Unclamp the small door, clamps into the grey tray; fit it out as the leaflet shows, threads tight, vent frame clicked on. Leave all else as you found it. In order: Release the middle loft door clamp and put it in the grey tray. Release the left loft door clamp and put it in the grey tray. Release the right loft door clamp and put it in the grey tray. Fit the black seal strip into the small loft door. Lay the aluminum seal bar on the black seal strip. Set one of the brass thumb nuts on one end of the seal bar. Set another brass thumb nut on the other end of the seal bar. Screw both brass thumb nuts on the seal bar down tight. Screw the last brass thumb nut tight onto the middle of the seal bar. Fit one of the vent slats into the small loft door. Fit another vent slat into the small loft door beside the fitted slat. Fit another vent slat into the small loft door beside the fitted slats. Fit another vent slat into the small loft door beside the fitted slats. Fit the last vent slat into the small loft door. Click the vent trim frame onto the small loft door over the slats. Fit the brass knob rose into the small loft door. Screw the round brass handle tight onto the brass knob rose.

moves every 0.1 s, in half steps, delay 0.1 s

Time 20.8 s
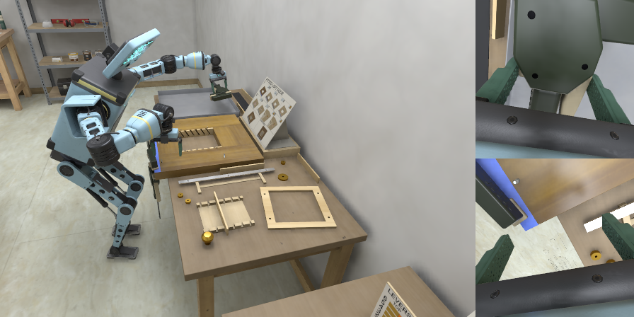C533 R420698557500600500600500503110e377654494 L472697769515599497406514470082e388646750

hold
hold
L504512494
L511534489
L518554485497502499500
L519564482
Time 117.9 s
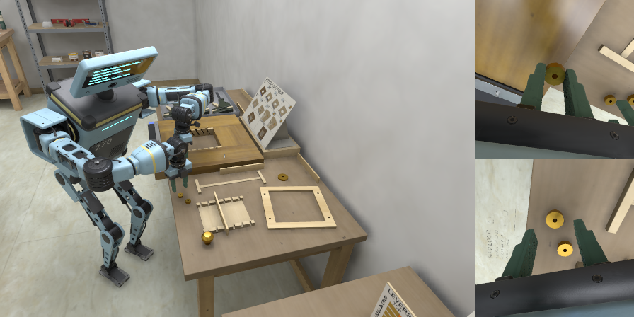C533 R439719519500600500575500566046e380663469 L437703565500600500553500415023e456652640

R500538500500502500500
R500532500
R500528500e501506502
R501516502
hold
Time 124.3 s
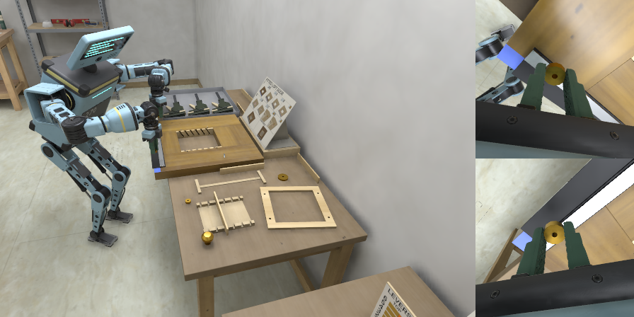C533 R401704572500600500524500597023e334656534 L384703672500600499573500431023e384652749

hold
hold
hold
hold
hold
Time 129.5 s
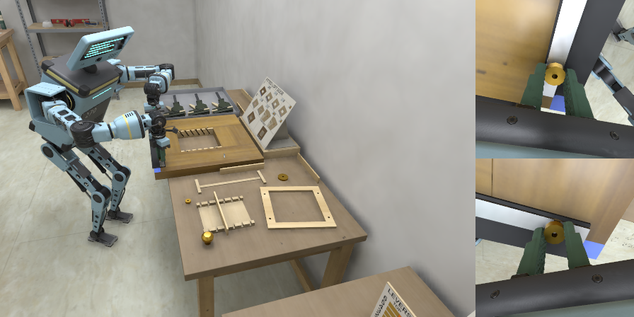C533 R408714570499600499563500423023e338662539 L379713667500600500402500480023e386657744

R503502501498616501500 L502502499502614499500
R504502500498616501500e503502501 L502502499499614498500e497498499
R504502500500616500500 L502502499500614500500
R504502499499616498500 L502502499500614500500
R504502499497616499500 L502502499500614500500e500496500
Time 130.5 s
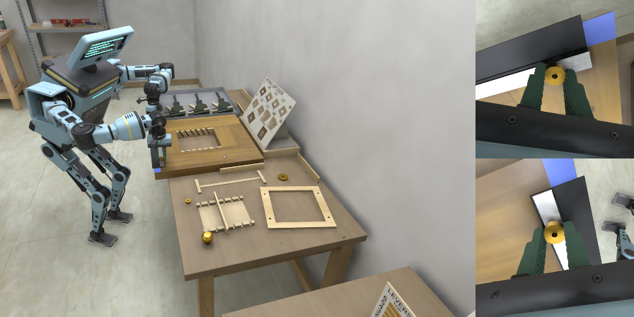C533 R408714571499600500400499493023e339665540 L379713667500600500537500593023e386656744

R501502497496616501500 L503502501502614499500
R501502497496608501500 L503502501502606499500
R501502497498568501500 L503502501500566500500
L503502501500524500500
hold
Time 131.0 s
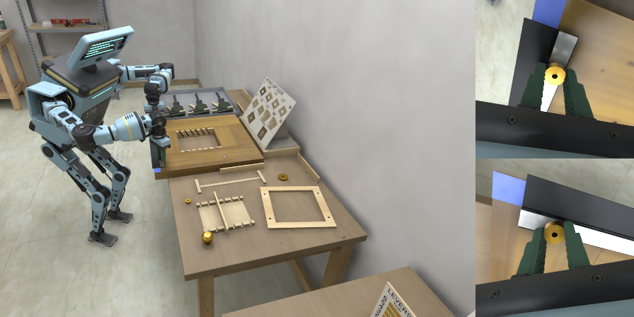C533 R409714571499600500428500570023e339667540 L379713667500600499594500535023e386656744

hold
L500500500500500500500
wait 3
R501502497498500501521 L500500500500500500521
hold
R502502499500500500500
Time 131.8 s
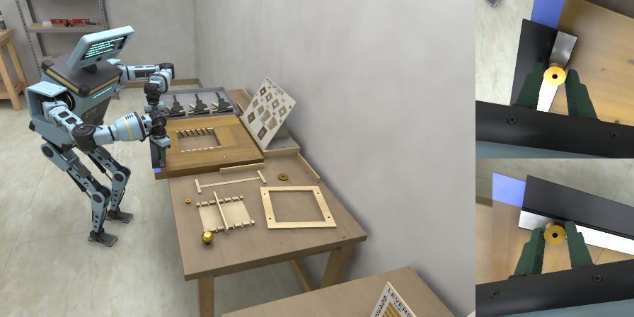C533 R409714570499600499429500570034e339667540 L379713667500600499594500534036e386656744

hold
R501498502500496500500 L500500500500496500500
R500498500500464500500 L502500499502464499500
R500498500500424500500 L502500499502426499500
R499500498502400499500 L500500500500404500500
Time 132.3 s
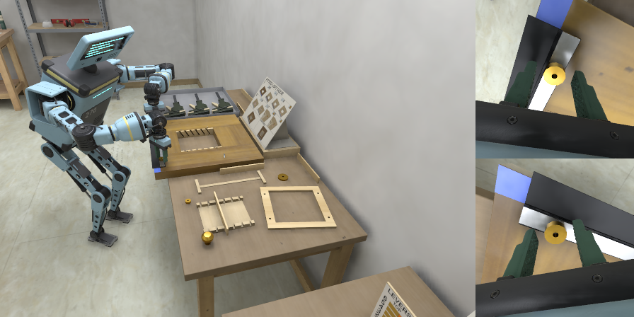C533 R409714570499600499417500555044e339667540 L379713666500600500586500551044e386656744

R500500500502394499500e499490496 L500500500500398500500e499498503
R500500500500392500500 L500500500500398500500
R500500500500390500500 L500500500500396500500
R498502501501392502500 L500502500500396500500e501500502
R500500500503392501500e499492498 L500500500500396500500
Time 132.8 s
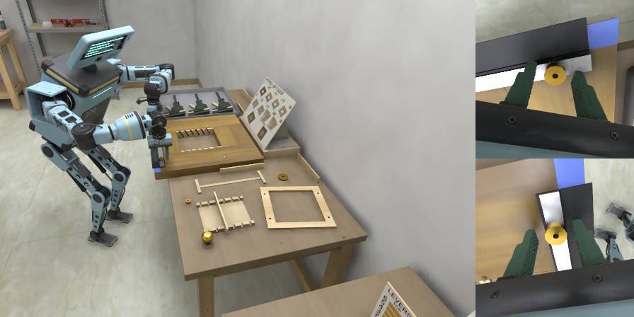C533 R409714570499600499409499459044e339665540 L379713667500600500507500600044e386657744

R500500500502390499500 L500500500500396500500
R500498500502392499500 L500500500499396498500
R500502500500392500500 L501500502500396500500
R500500500500392500500e500492500 L500500500500398500500e502500499
R500500500502392499500 L500502500500396500500
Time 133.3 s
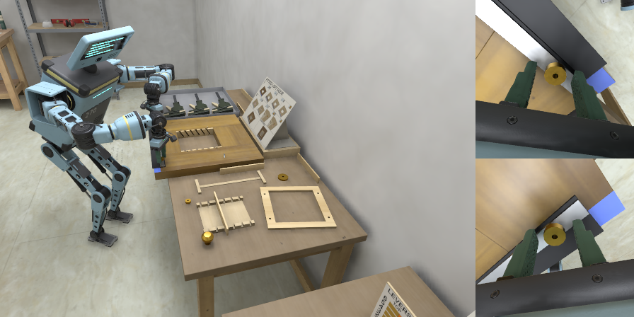C533 R409714570499600499488499401044e339664540 L379713667500600500421500561044e386657744

R500498500502392499500 L500500500500396500500
R500500500500390500500e500494500 L500500500498396501500e499500503
R500500500500390500500 L500500500498396501500
R500500500500392500500 L500500500500396500500
R500502500500392500500e503494501 L500500500500398500500
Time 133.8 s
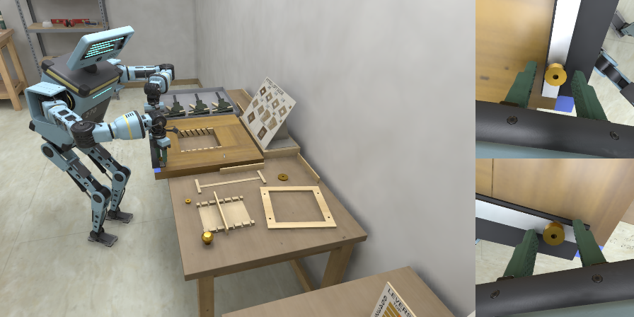C533 R409714570499600500579500439044e339663539 L379713667500600500405500468044e386658744

R500500500500392500500 L500500500500398500500
R500498500502392499500 L500500500500396500500e501496502
R500500500503390501500 L500500500500396500500
R500500500500390500500e500494500 L500500500500396500500
R500500500500392500500 L500500500498396501500
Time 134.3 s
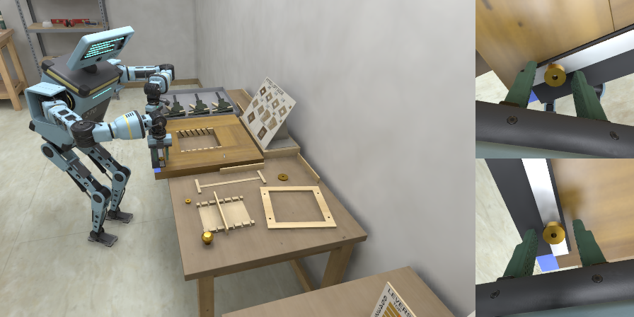C533 R409714570499600500593501536044e339662539 L379713667500600500474501404044e386658744

R500500500502392499500 L500500500498396501500
R500502500502392499500 L500500500500396500500e500500500
R500500500500392500500 L500500500500396500500
R500500500500392500500e503492501 L500500500500398500500
R500500500502392499460 L500500500500398500460
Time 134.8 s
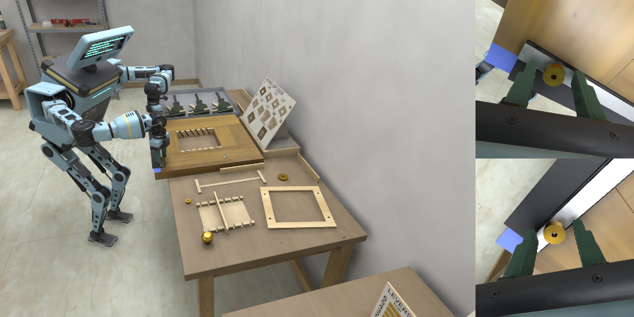C533 R409714571499600499518501598044e339661539 L379713667500600500566500425044e386659744

R499500498502424499460 L500500500500428500460
R500500500500468500460 L500500500500470500460
L500500500500494500473
hold
R500500500500534500500 L502500499499534498500e500492500
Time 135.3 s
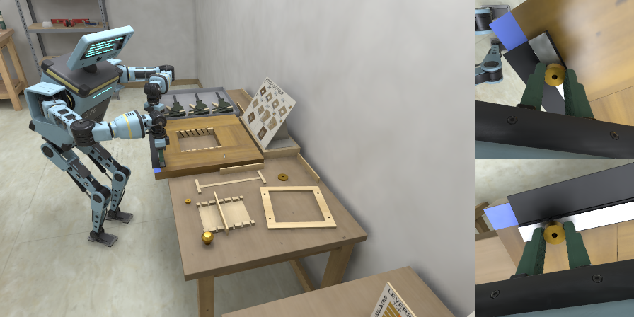C533 R409714571499600499473500596024e339661539 L379713667500600500591500459023e386660744

R500500500500580500500 L502500499499580498500
R500500500498606501500e500498500 L502500499500606500500
R500500500498612501500 L502500499500612500500
R500500500498612501500 L502500499500612500500e501494502
R500500500498612501500 L502500499500612500500
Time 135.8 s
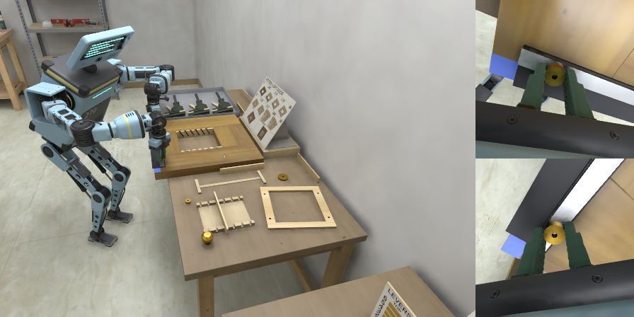C533 R409714570499600500552501586024e339661539 L379713667500600500533500405023e386659744

R500500500498612501500 L500500500500612500500
R500500500498612501500e501498502 L500500500500612500500e500496500
R502500499498612501500 L500500500500612500500
R503500501498612501500 L500500500500612500500
R503500501498612501500 L500500500500612500500e501496502
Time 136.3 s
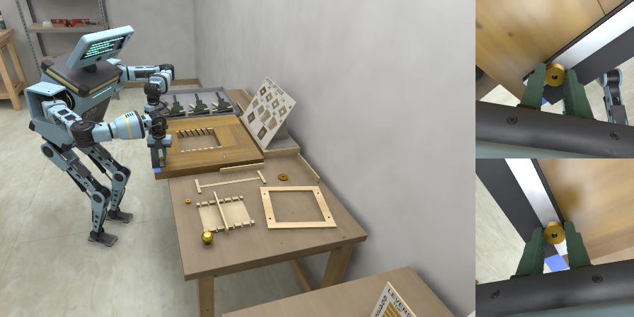C533 R408714570499600500600501497024e338662539 L379713666500600500434500425023e386658744

R503500501500612500500e500502500 L500500500502612499500
R503500501500612500500 L500500500502612499500
R503500501498612501500 L503500501500612500500
R503500501498612501500e501500502 L503500501500612500500
R503500501497612499500 L503500501500612500500
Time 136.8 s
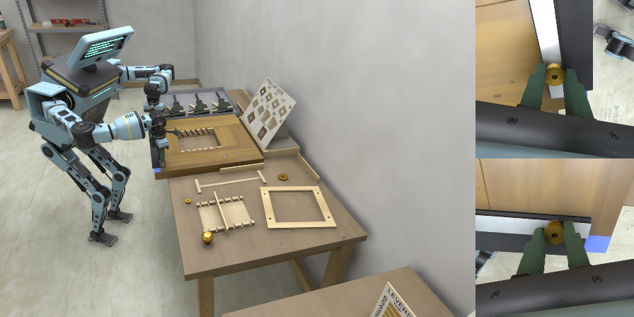C533 R408714570499600500547500412023e339664540 L379714666500600500402500521023e386658744

R504500499497612499500 L503500501500612500500e500494500
R504500499498612501500 L503500501500610500500
R504500499498612501500e501502502 L503500501502610499500
R504500499497612499500 L503500501501612497500
R504500499497614499500 L503500501500612500500e500494500
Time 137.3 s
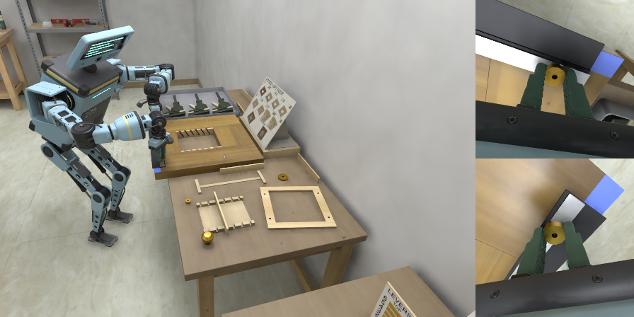C533 R408714571499600500446500416023e339664540 L379714667500600500470500595023e386657744

R504500499498614501500e501504502 L503500501500612500500
R504500499498612501500 L503502501500612500500
R504500499496612501500 L504502499500612500500
R503500497496612501500e503500503 L504502499499612498500
R501500497498610501500 L502502499499610498500e500494500
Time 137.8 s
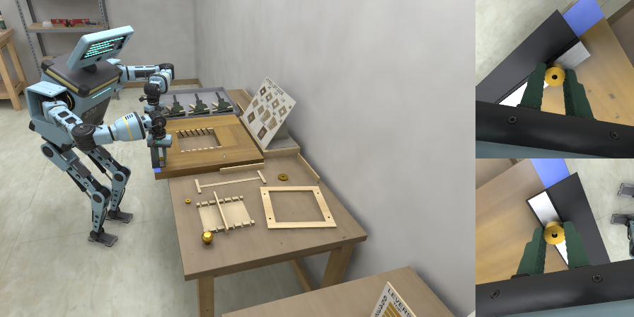C533 R408714571499600500400499506023e339666540 L379714667500600500568500573023e386657744

R502500499498578501500 L502502499500578500500
R502500499498534501500 L502502499500534500500
hold
hold
R501500497500500500521 L502500499500498500521
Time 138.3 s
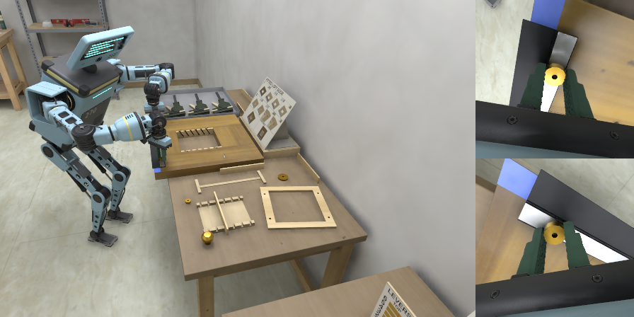C533 R408714571499600500414499550023e339666540 L379714667500600500594500535023e386656744

hold
hold
hold
R501500502500498500500
R500500500500466500500 L500502500500466500500
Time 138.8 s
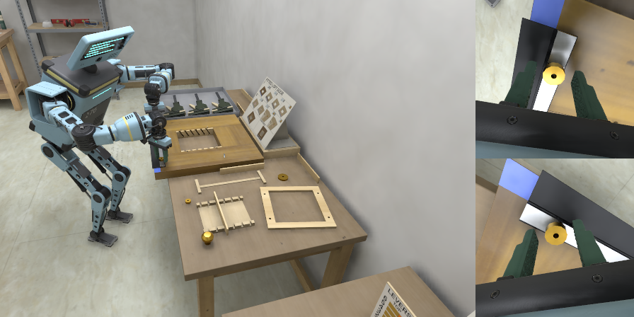C533 R409714570499600500413499550044e339666540 L379714667500600500594500535044e386656744

R500500500500422500500 L500502500500422500500
R500500500500396500500e499490498 L500500500500396500500
R500500500500388500500 L500498500500388500500
R500500500502388499500 L500500500500388500500e500496500
R500502500502388499500 L500500500500388500500
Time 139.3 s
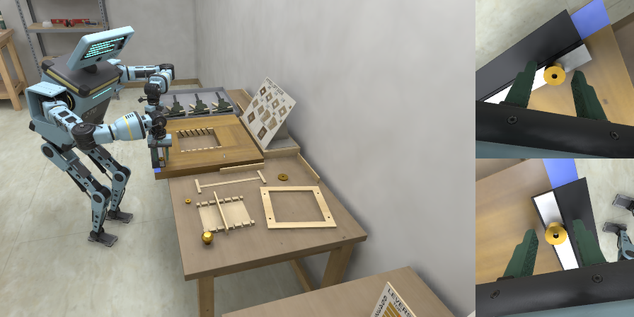C533 R409714570499600499404499472044e339665540 L379714667500600500539500592044e386657744

R500500500500388500500 L500500500500388500500
R500500500500388500500e499490498 L500500500500388500500
R500500500500388500500 L500500500500388500500
R500498500501388502500 L500500500500388500500e500496496
R500500500501388502500 L500500500500390500500
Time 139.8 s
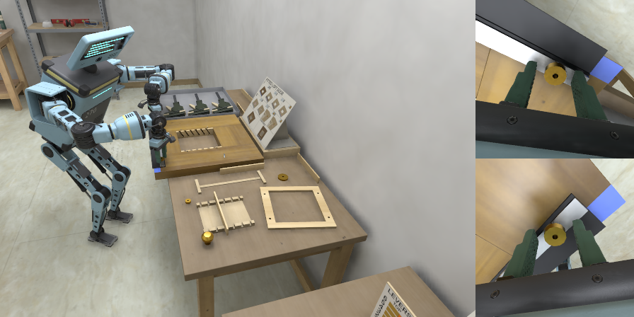C533 R409714570500600499478499403044e339664539 L379714667500600500439500579044e386658744

R500500500502390499500 L500500500500390500500
R500500500502390499500e499494498 L500500500500388500500
R500500500500388500500 L500500500500388500500
R500500500500388500500 L500500500500388500500e500498500
R500502500502388499500 L500500500500388500500
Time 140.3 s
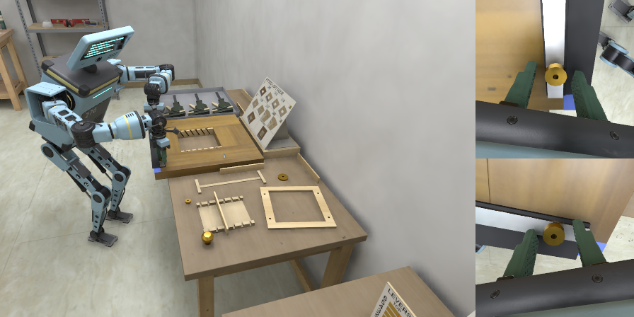C533 R409714570499600499574500432044e339663540 L379714667500600500401500486044e386658744

R500500500502388499500 L500500500500388500500
R500500500500388500500e500494500 L500502500498388501500e501502502
R500500500500388500500 L500500500497388499500
R500498500500388500500 L500498500500388500500
R500500500500388500500e500494500 L500500500500388500500
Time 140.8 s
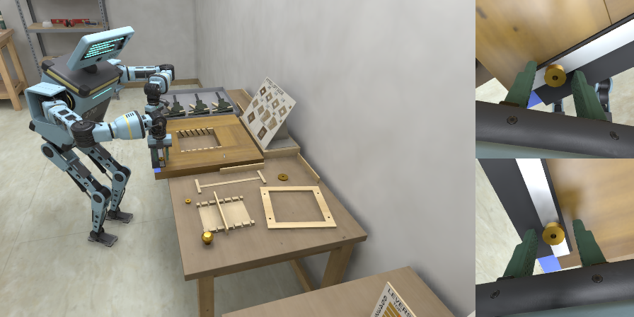C533 R409714571499600499595501531044e339662539 L379714667501600500464500407044e386658744

R500500500502388499500 L500500500500388500500
R500500500502390499500 L500500500500388500500e500498500
R500500500500390500500 L500500500500388500500
R500500500500388500500 L500500500499390498500
R500500500501390502460e500494500 L500500500499390498460e500502504
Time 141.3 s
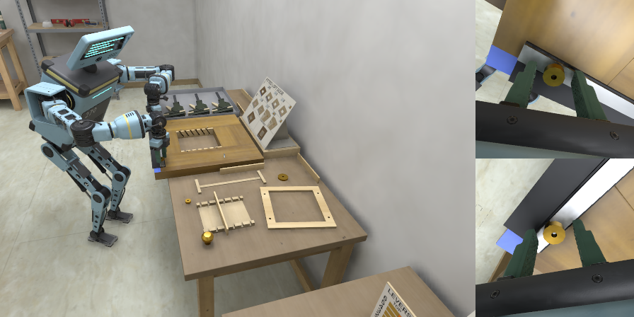C533 R409714571499600499520501598044e339661539 L379714667500600501564500423044e386659744

R500500500501422502460 L500500500498422501460
R500500500502466499463 L500500500498468501460
L500500500500494500500
R499500498500502500500
R500500500500534500500 L502500499500534500500
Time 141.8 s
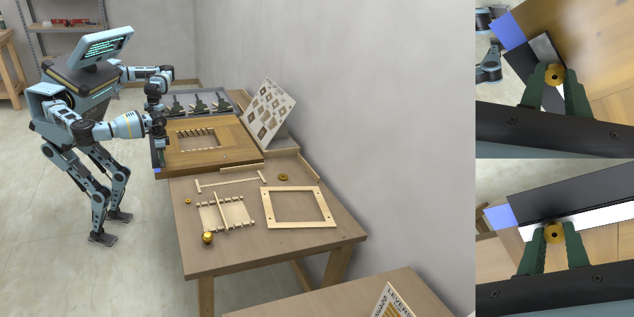C533 R409714571499600499474500597023e339661539 L379714667500600500591500459023e386659744

R500500500500580500500 L502500499500580500500
R500500500498606501500e500500500 L502500499500606500500e500494500
R500500500498610501500 L502500499500612500500
R500500500498610501500 L502500499500614500500
R500500500498612501500e501500502 L502500499500614500500e501494497
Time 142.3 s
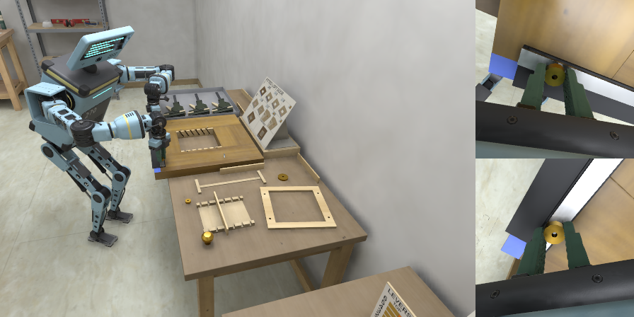C533 R409714570500600500552500585023e339661539 L379714667500600500534500406023e386659744

R500502500498612501500 L502500499500614500500
R501502502498612501500 L500500500500614500500
R501502502498612501500 L500500500500612500500e500496500
R501502502499612503500 L500500500500612500500
R501502502499612503500e501500502 L502502499500612500500
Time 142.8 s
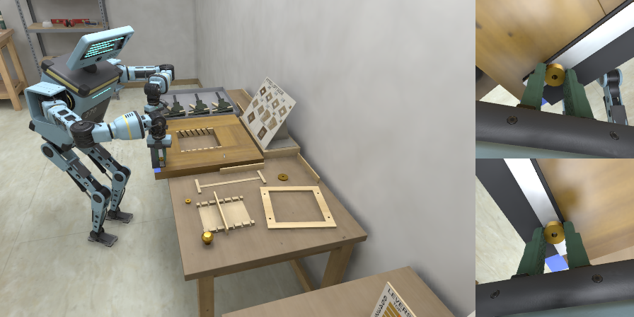C533 R408714570500600499600500496023e338662539 L379714666500600500434500425023e386658744

R503502501498612501500 L502502499500612500500
R503502501500612500500 L503502501500612500500e500494500
R503502501500612500500 L503502501500612500500
R503502501500612500500 L503502501500612500500
R504502500498612501500e501500502 L503502501499612498500e500496500
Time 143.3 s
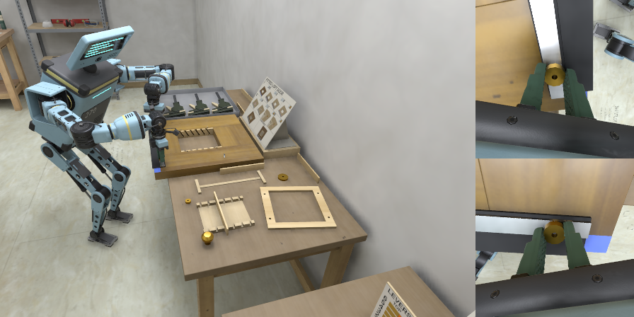C533 R408714570499600500546500411023e338663539 L379714666500600500402500521023e386658744

R504502500498612501500 L503502501499612498500
R504502500497612499500 L503502501500612500500
R504502499497612499500 L503502501502612499500e501496502
R504502499497612499500 L503502501501612497500
R504502499498612501500e501500502 L503502501500612500500
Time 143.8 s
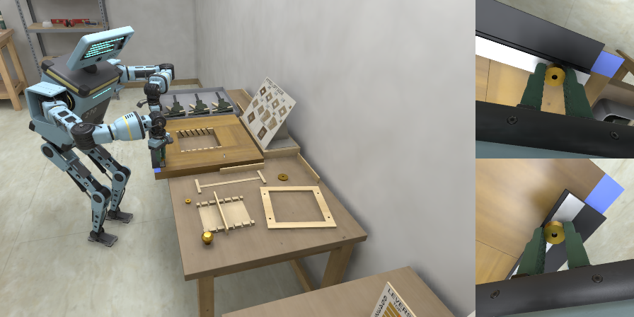C533 R408714571499600500445500416023e338665540 L379714667500600500470500596023e386657744

R504502499498612501500 L503502501500612500500
R503502497498612501500 L503502501500612500500
R503502497498612501500 L502502499500612500500e500494500
R503502497496612501500 L502502499500612500500
R503502497496610501500e503500503 L502502499500610500500
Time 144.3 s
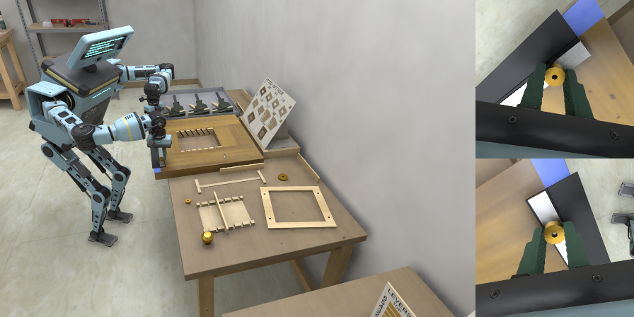C533 R408714571500600500400500506023e338666540 L379714667500600500569500573023e386657744

R501502497498578501500 L502502499499578498500
R501502497498534501500 L502502499499532498500
hold
L502502499500500500500
hold
R501502497500500500521 L502502499500500500521
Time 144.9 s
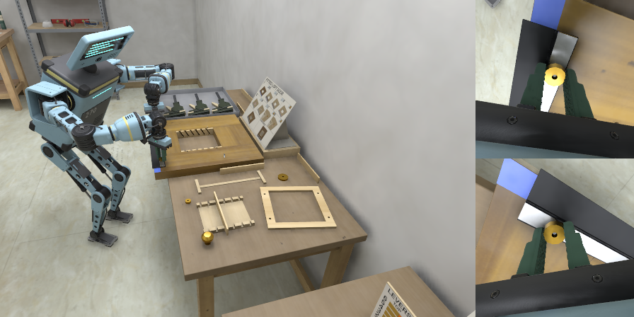C533 R409714571499600500413500550023e339667540 L379714667500600500594500535023e386657744

hold
hold
hold
R500498500498498501500 L500498500500498500500
R500498500500466500500 L500498500500466500500
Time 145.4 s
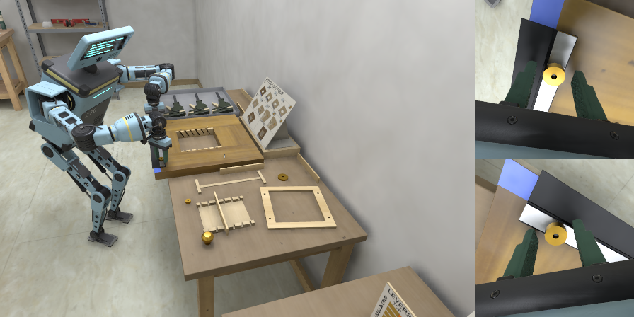C533 R409715570499600500414500550044e339667540 L379714667500600500594500535044e386657744

R500500500500422500500 L500500500500422500500e500496500
R500502500500396500500 L500502500500396500500
R500500500502388499500 L500500500500388500500
R500500500503388501500e499490498 L500500500500388500500
R500500500501388502500 L500500500500388500500
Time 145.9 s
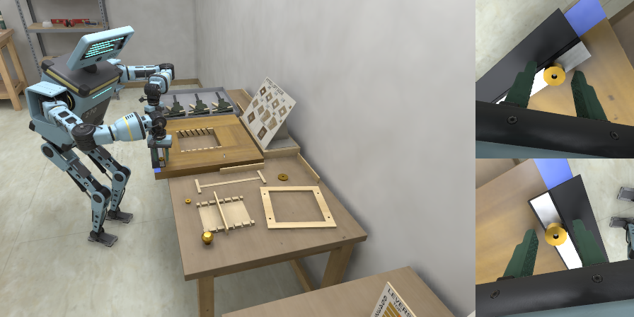C533 R409715570500600499402499482044e339666540 L379714667500600500549500587044e386657744

R500500500500388500500 L500500500500388500500e500496496
R500500500502388499500 L500500500500388500500
R500498500502388499500 L500500500500388500500
R500500500502388499500e502492499 L500500500500388500500
R500500500500388500500 L500500500500390500500
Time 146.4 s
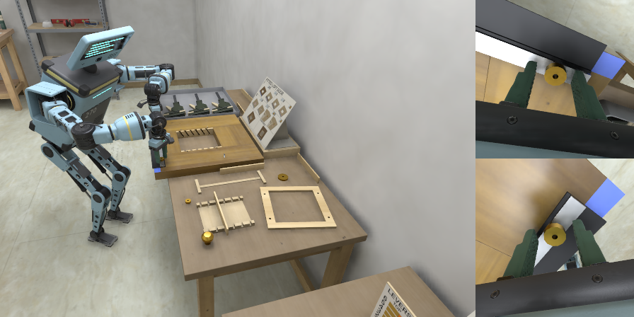C533 R409714570499600500467499405044e339665540 L379714667500600500448500585044e386657744

R500500500500390500500 L500500500500390500500e500498500
R500500500500388500500 L500500500500388500500
R500500500500388500500 L500500500500388500500
R500502500500388500500e500494500 L500502500500388500500e502500499
R500500500503388501500 L500500500500388500500
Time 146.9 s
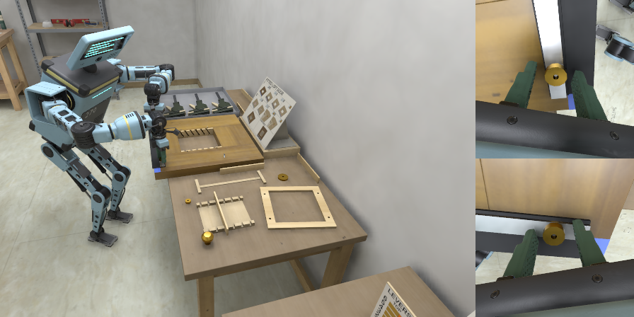C533 R409714570499600499566500425044e339663540 L379714667500600500400500497044e386658744

R500500500503388501500 L500498500500388500500
R500500500502388499500e499494498 L500500500498388501500
R500500500499390498500 L500502500497388499500
R500498500500390500500 L500500500500388500500e500498500
R500500500500388500500 L500500500500388500500
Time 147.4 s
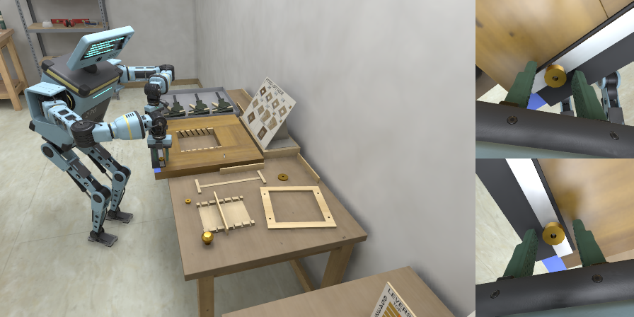C533 R409714570499600499598501521044e339662539 L379714667500600500454500411044e386659744

R500500500502388499500 L500500500500388500500
R500502500502388499500e499496498 L498500501500390500500e500502500
R500500500500388500500 L500500500500390500500
R500500500500388500500 L500500500500388500500
R500500500503390501460 L500500500499388498460e500500500
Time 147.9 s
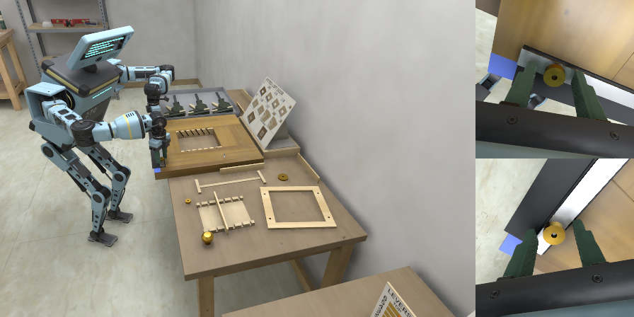C533 R409714570499600499530501595044e339661539 L379714667500600500554500416044e386659744

R500500500502422499460 L500500500499422498460
R500500500500466500460 L500500500500468500463
R500500500500494500473
R500500500500502500500
R500500500500534500500e499492498 L502500499500534500500
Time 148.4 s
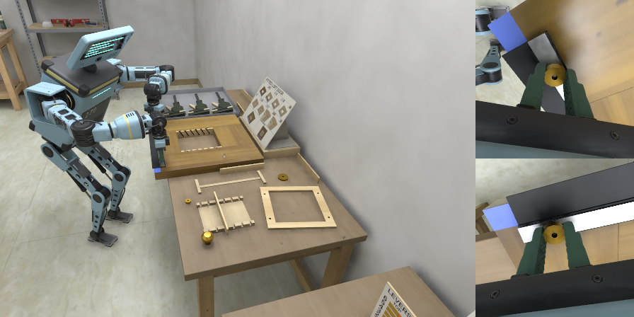C533 R409714571499600500474500596023e339661539 L379714667500600501591500458023e386659744

R500500500500580500500 L502500499500580500500
R500500500498606501500 L502500499500606500500e500496500
R500500500498610501500 L502500499500612500500
R500500500498610501500 L502500499500612500500
R500500500498612501500 L502500499500612500500e500494500
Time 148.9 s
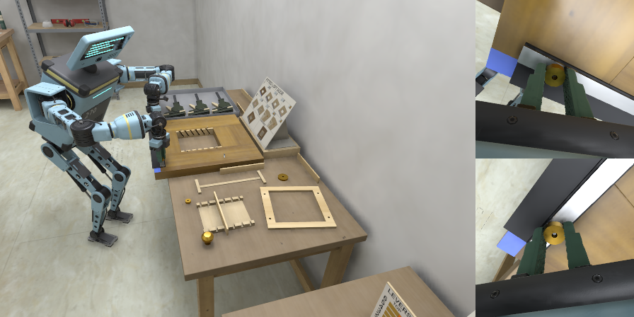C533 R409714570499600500543500590023e338661539 L379714667501600500542500409023e386659744

R500500500498612501500 L500500500500612500500
R500500500498612501500e500498500 L500500500502612499500
R501500502498612501500 L500500500502612499500
R501500502499612503500 L500500500502612499500e501494497
R503500501499612503500 L500500500502612499500
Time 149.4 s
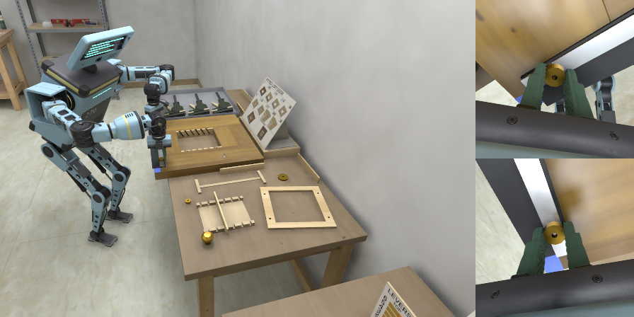C533 R408715570500600500600500507023e338662539 L379714666500600500442500419023e386659744

R503500501498612501500 L502500499502612499500
R503500501498612501500e501500502 L503500501502612499500e500494500
R503500501500612500500 L503500501502612499500
R503500501500612500500 L503500501502612499500
R504500500498612501500e501502502 L503500501502612499500e501496497
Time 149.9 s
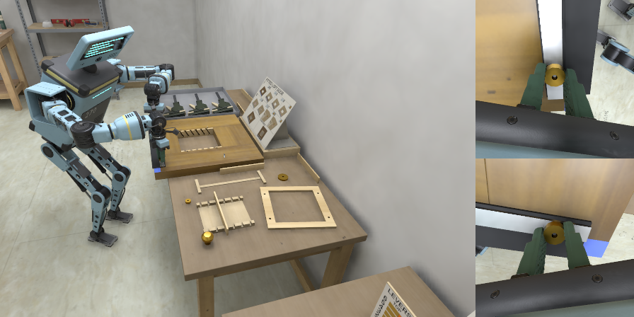C533 R408715570499600500555500417023e338663539 L379714666500600500401500511023e386658744

R504500500498612501500 L503500501502612499500
R504500500497612499500 L503500501502612499500
R504500499497612499500e500502500 L503500501502612499500e500494500
R504500499497612499500 L503500501500612500500
R504502499497612499500 L503500501500612500500
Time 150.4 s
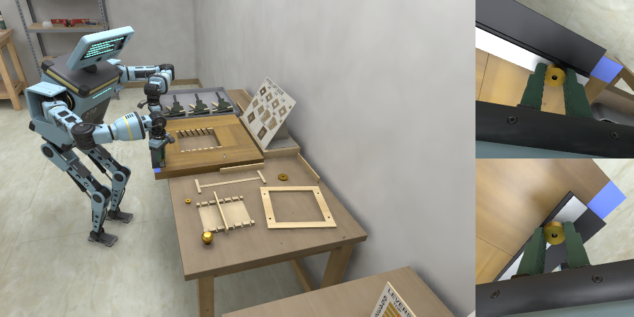C533 R408715571499600500455499411023e339665540 L379714667500600500461500592023e386657744

R504502499498612501500e501502502 L503500501499612498500e500494500
R504502499498612501500 L503500501499612498500
R503502497498612501500 L504500499500612500500
R503502497498612501500 L504500499502612499500e501496497
R503502497496610501500 L502500499499610498500
